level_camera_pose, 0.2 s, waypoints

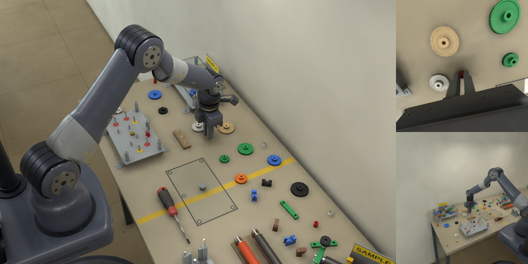R 30 1066 1087, -1 100 -1, 45 -1 -89, 11. Base. Camera 1907, 0 70 72, 100 1 0
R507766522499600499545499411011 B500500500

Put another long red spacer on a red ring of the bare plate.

R507761522500600499545499411000
